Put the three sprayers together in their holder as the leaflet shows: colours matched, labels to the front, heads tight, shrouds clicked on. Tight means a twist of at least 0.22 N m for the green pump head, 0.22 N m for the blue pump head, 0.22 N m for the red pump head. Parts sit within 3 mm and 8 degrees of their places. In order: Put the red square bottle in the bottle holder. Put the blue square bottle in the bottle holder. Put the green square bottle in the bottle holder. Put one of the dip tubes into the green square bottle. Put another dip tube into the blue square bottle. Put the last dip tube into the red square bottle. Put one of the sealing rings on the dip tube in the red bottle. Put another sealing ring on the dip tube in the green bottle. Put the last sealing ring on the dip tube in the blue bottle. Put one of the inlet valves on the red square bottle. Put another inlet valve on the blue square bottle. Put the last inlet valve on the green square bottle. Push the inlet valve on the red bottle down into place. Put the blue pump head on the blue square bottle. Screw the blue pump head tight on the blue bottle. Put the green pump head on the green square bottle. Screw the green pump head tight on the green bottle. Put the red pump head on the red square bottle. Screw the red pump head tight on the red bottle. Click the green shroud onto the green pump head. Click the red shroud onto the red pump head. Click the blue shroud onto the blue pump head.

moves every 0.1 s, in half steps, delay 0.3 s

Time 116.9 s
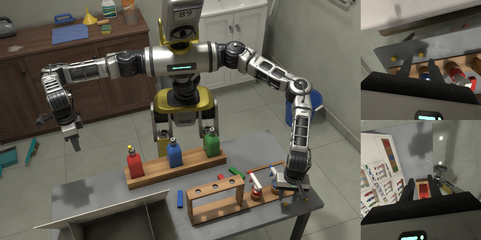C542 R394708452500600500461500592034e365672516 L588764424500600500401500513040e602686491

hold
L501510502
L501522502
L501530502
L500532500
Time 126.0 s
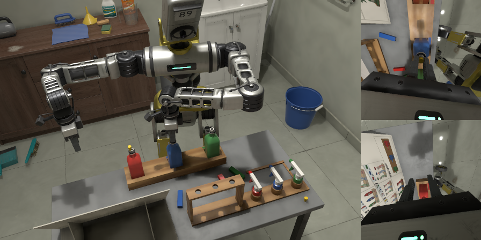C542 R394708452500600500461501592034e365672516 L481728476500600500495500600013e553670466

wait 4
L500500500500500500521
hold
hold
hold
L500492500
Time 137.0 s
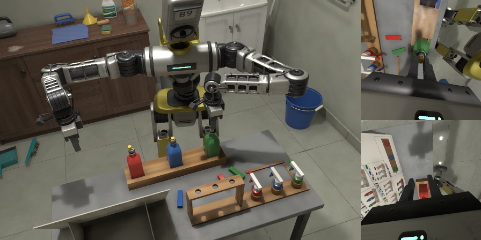C542 R394708452500600500461500592034e365672516 L522725488500600500478500597013e593669481

L500512500
L500508500
L500500500
hold
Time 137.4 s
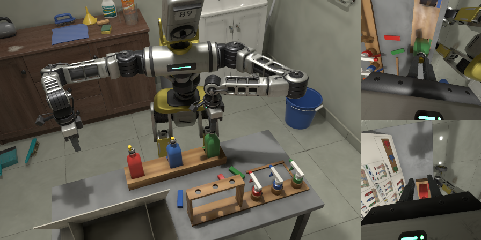C542 R394708452500600500461500592034e365671516 L522728488500600500478500597013e593671481

hold
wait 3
R515502503500494500500 L500500500500500500521
R534506508500488500505
R557512517500478500500
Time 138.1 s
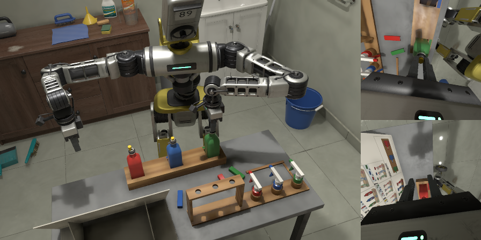C542 R394708452500600500461500592034e365672516 L522728488500600500478500597013e593671481

R578516521500470500500
R596518525500462500500
R607520528500458500500 L500498500
R607522528502460499500 L500482500
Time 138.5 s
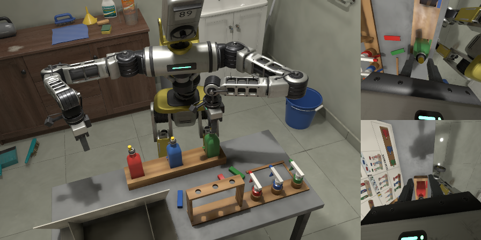C542 R408710456500600499445500583039e366672513 L521728488500600500478500597034e593671481

R599520526502462499500 L504464500
R583516523502468499500 L527450492500494500500
R564512517500476500500e525500454 L558448482500486500500
R543508513500484500500 L588460472500478500500
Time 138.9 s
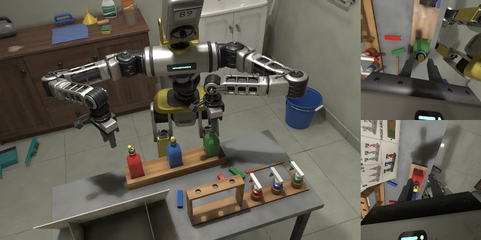C542 R428714461500600500425500566039e370674501 L522724488500600500477500597034e594668481

R527504508500490500500 L604476465500472500500
R514502504500494500500 L612484463500470500500e571504609
R507502501 L617488463501470497500
L617488463501470497500
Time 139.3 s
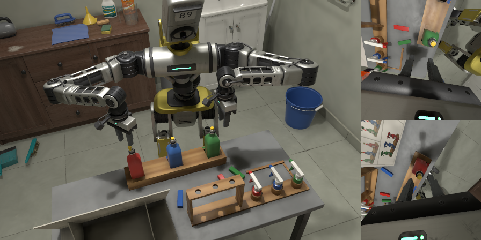C542 R438716463499600500417500555039e374675494 L538715483499600500463500593034e609667498

L616488461499470498500
L616486461499470498500
L616486461499470498500
L612486463499472498500
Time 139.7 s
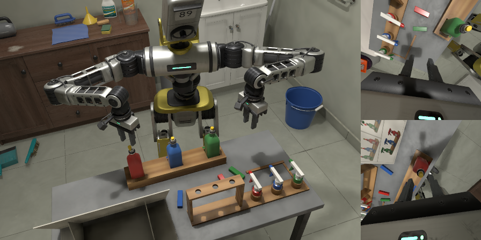C542 R439716464499600500416500554039e375674493 L566712473499600500441500581034e619668519

L606488464501472497500
L590490469501476497500
L573492476499482498500
L549494482499488498500
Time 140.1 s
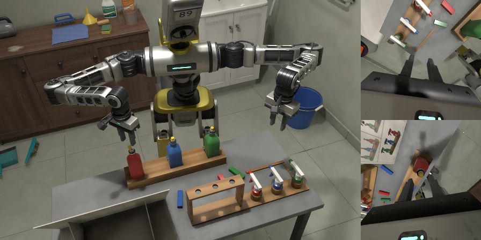C542 R439716464500600500416500554039e375674493 L587709467499600500427499569034e622670528

L531496490499492498500
L515498494
L505500497500498500500
hold
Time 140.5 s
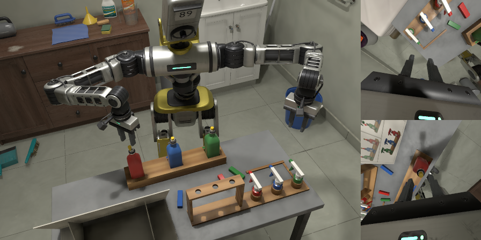C542 R439716464499600500416500554039e375674493 L598708463500600500421500561034e622670529

hold
hold
hold
R500512500
R500522500
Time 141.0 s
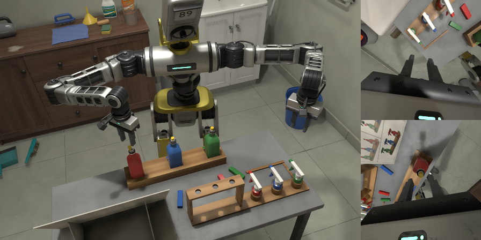C542 R439716464499600500416500554039e375674493 L599708463500600500420500560034e622670529

R498530501
R498530501
R500526500
R500518500
